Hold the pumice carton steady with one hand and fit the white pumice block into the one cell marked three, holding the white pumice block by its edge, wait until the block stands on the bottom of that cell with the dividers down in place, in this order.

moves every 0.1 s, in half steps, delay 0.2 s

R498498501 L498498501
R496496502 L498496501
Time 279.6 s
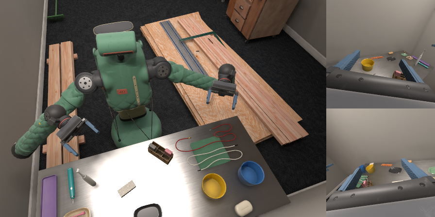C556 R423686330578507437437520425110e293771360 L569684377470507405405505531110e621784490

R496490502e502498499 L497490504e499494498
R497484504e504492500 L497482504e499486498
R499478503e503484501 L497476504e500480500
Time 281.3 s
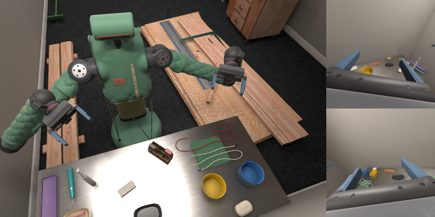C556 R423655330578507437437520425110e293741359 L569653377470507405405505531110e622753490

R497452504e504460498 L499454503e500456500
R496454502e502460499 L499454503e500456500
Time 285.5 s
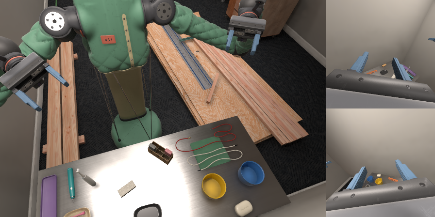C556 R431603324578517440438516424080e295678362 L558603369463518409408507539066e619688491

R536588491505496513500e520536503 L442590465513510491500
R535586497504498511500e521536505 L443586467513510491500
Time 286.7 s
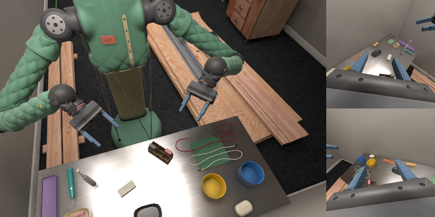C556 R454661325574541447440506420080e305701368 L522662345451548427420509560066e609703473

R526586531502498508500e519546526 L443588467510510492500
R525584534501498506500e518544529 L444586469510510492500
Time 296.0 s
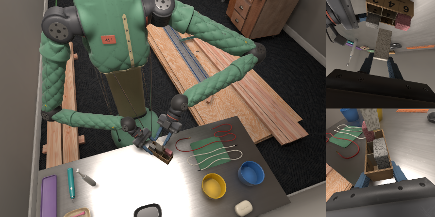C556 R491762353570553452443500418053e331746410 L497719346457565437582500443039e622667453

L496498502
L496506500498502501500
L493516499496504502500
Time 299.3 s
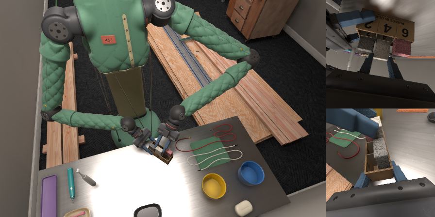C556 R491762353570553452443500418053e331746410 L497741345456564437582499442039e619678454

hold
L496498502500500500510
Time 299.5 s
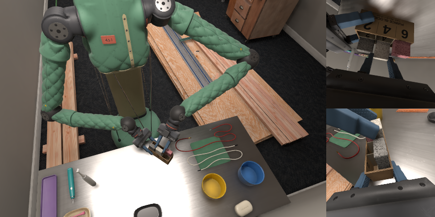C556 R491762353570553452443500418053e331746410 L497741345456564437582499442039e619678455

L496498502500500500508
hold
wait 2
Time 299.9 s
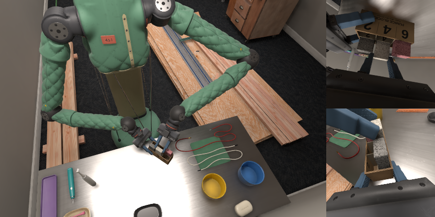C556 R491762353570553452443500418053e331746410 L497741345456564437582499442048e619678455

hold
L500486504
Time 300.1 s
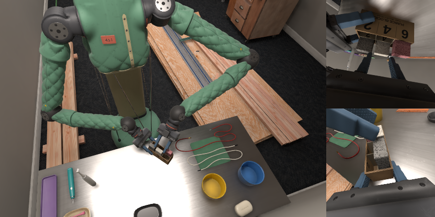C556 R491762353570553452443500418053e331746410 L497741345456564437582499442047e619678455

L504468511
L512448521
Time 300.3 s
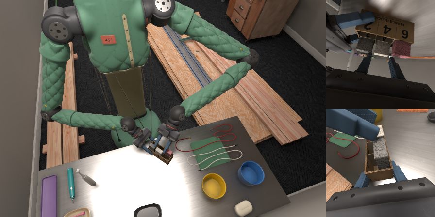C556 R491762353570553452443500418053e331746410 L497740346456564437582499442047e619678455

L518432533
L526426543
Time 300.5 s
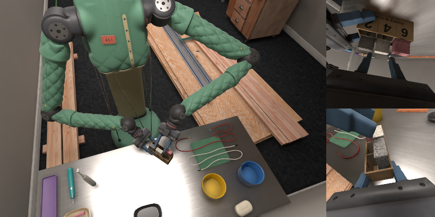C556 R491762353570553452443500418053e331746410 L498737347456564437582499442047e621675457

L528426546
L528432542
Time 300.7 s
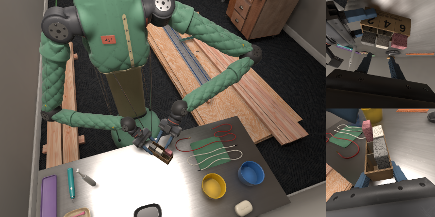C556 R491762353570553452443500418053e331746410 L501728352456564437582499442047e624669461

L519446535
R498498501 L510464522
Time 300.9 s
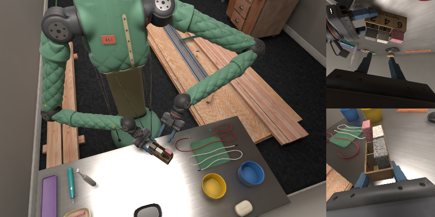C556 R491762353570553452443500418053e331746410 L505720357456564437582499442047e626664467

L503482510
hold
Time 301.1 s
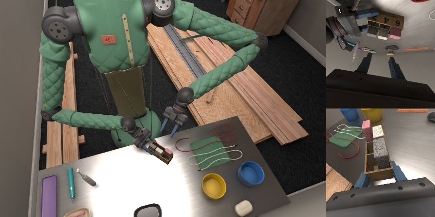C556 R491762353570553452443500418053e331746410 L506716359456564437582499442047e628660470

hold
hold
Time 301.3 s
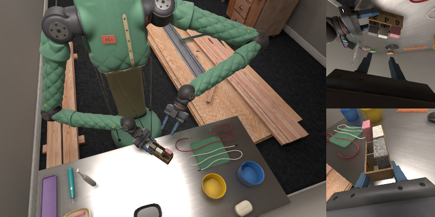C556 R491762353570553452443500418053e331746409 L506716359456564437582499442047e628660470

R498498501500500500527 L496498502500500500519
hold
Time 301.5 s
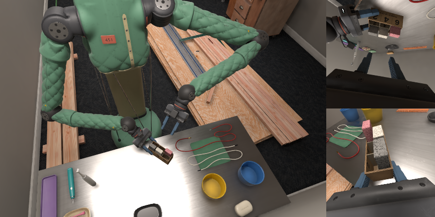C556 R491762353570553452443500418053e331746409 L506716359456564437582499442047e628660471

hold
hold
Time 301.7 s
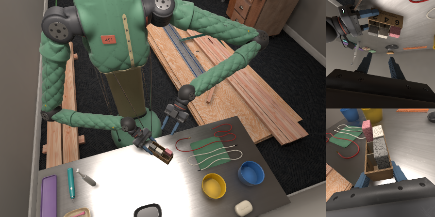C556 R491762353570553452443500418072e331746409 L506716359456564437582499442055e628660471

hold
hold
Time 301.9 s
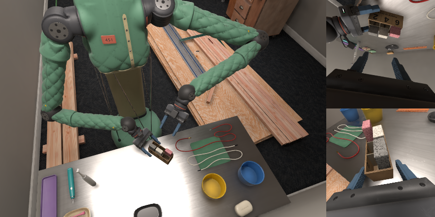C556 R491762353570553452443500418080e331746409 L506716359456564437582499442066e628660471

R492488507
R480474513
R467456523
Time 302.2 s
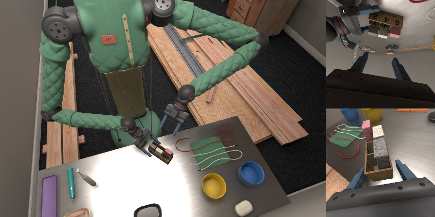C556 R490761354570553452443500418080e330745409 L506716359456564437582499442066e628660470

R456444531e466486505
R449434535e461482508
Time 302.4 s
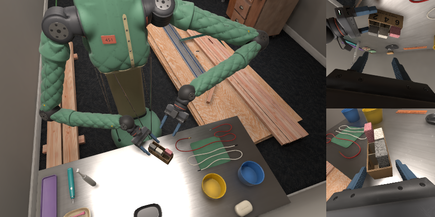C556 R488757356570553452443500418080e327744410 L506716359456564437582499442066e628660470

R449432537
R454436532
